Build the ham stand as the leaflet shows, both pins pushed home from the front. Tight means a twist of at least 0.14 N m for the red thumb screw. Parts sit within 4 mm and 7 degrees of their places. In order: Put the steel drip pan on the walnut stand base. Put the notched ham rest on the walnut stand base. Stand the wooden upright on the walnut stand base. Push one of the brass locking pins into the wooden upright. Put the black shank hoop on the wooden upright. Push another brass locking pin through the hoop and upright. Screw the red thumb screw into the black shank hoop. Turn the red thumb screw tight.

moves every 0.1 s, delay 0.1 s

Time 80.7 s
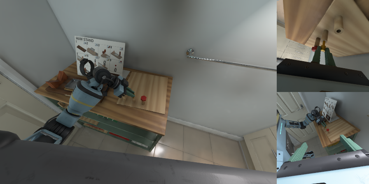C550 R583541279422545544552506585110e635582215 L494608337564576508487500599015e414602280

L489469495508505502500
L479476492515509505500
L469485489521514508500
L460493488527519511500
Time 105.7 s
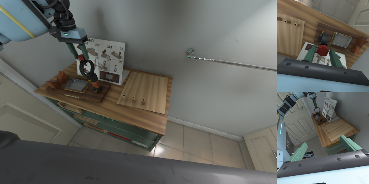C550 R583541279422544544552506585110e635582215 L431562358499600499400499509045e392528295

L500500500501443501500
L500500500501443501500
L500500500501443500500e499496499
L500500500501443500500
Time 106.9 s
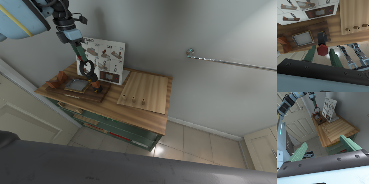C550 R583541279422544544552506585110e635582215 L431562358501600498581498442045e392525295

L500500500501443501500
L500500500500443501500
L500500500500443500500e499496499
L500500500501443501500
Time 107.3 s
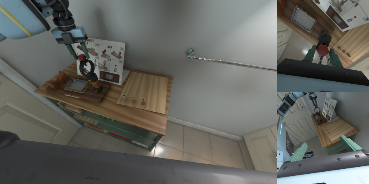C550 R583541279422545544552506585110e635582215 L431562358501600499597499525045e391525295

L500500500501443501500
L500501500500443501500
Re501500500 L500499501500442501500e501495499
L500499501501443501500
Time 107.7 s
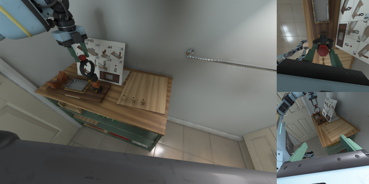C550 R583542279422545544552507585110e635582215 L431562358500600500543500590045e391524294

L500500500501447500460
L499500500500467500460
L499500500500488500463
hold
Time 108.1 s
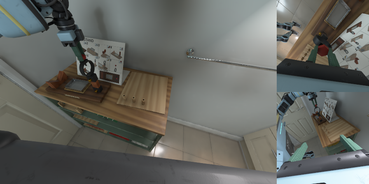C550 R583541279422545544552506585110e635582215 L431562358500600500482500598032e391523294

L500500500500504500500
L500500500499525500500
L500500500499546500500
L500500499500555499500
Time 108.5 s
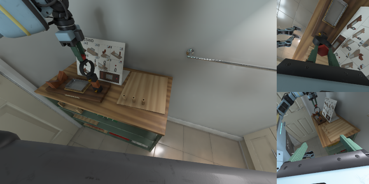C550 R583541279422545544552506585110e635582215 L431562358500600500518500598031e391523294

L500500499500557499500e499500499
L501500499499558499500
L501500499499557500500
L500500500499557499500
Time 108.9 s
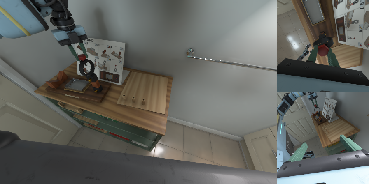C550 R583541279422545544552506585110e635582215 L431562358501600500581499558031e391524294

L500500500499557499500
L500500499499558499500
L500500499499558499500
L500500499498557499500e501500501
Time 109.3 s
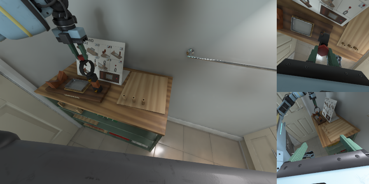C550 R583541279422545544552506585110e635582215 L431562358501600500597499475031e391525294

L500500499498557499500
L500500499498557499500
L500500499498557499500
L500500499498557499500
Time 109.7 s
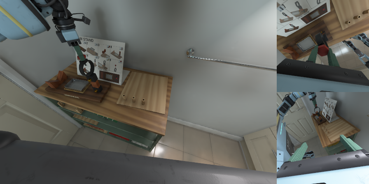C550 R583541279422545544552506585110e635581215 L431561358500600500534499406031e391526295

L500500499498557500500e502500501
L500501499498557500500
L500501499498558500500
L499501499498558500500
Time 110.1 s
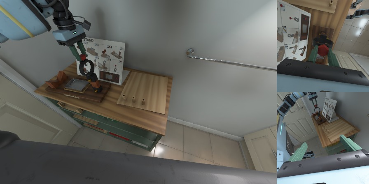C550 R583541279422545544552506585110e635582215 L431562358500600500449500414031e392527295

L499501499498557500500
L499501499498557500500e500499499
L499501499499557500500
L499501500499557500500
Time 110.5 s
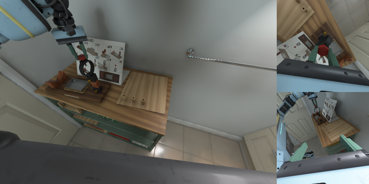C550 R583541279422544544552507585110e635582215 L431562358500600500401500483031e391527295

L500500500499553501500
L500500500499533501500
L500500500500512501500
hold
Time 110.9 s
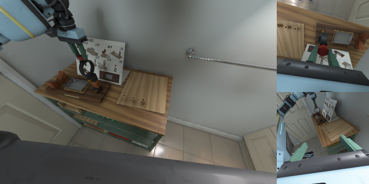C550 R583541279422545544552507585110e635582215 L431562358500600500406500534031e392528295

hold
L499500500499500500514
hold
hold
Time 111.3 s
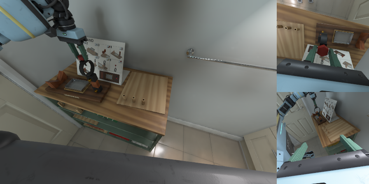C550 R583541279422545544552506585110e635582215 L431562358500600499406500534045e392528295

hold
L500500500501495501500
L500500500501475501500
L500500500500454500500
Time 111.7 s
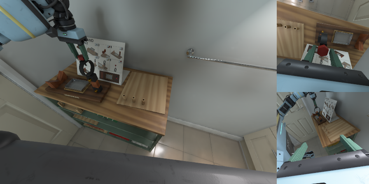C550 R583541279422545544552506585110e635582215 L431562358499600500404499527045e392528295

L500500500500445500500e501495500
L500500500500444501500
L500499500501443501500
L500501499501442501500
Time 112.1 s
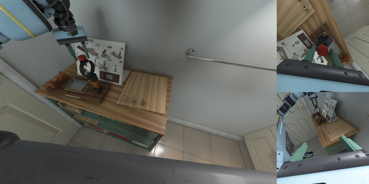C550 R583541279422544544552507585110e635582215 L431562358499600499421499438045e392527295

L500500500501443501500
L500500500500443500500
L501500500500443500500
L500500500501443501500e499496499
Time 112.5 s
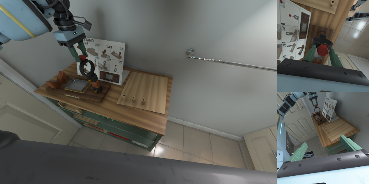C550 R583541279422545544552507585110e635582215 L431562358500600498497498400045e392527295

L500500500501443501500
L500500500501443501500
L500500500500443501500
L500500500500442501500
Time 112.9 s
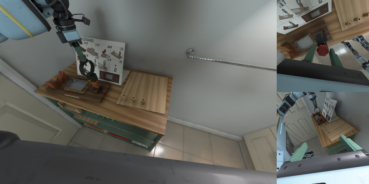C550 R583541279422545544552506585110e635582215 L431562358501600498574499433045e392526295

L501500500501442501500e498496498
L500500500501443501500
L500499500501443500500
L500500500501443500500
